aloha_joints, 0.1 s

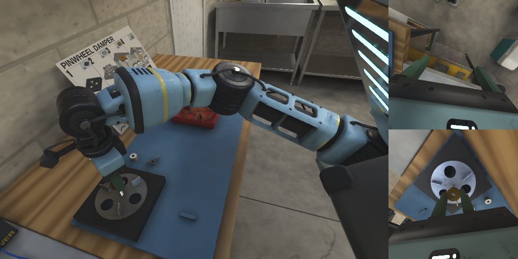R joints 144 24 -99 61 -74 97 -11, 648 -195 99, 0 1 -100, 75 -66 0, 30. L joints 137 42 -65 114 -67 115 -101, 422 192 166, 0 0 -100, 0 100 0, 110. Torso joints 271. Base. Camera 414 64 510, 10 -74 -67, -99 -10 -4
[2.397, 0.737, -1.141, 1.992, -1.165, 2.009, -1.760, 1.00, 2.511, 0.412, -1.726, 1.073, -1.296, 1.686, -0.193, 0.28, 0.271, 0.000, 0.000, 0.000]

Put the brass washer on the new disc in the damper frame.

[2.397, 0.737, -1.141, 1.992, -1.164, 2.009, -1.760, 1.00, 2.497, 0.411, -1.728, 1.078, -1.304, 1.671, -0.189, 0.00, 0.271, 0.000, 0.000, 0.000]
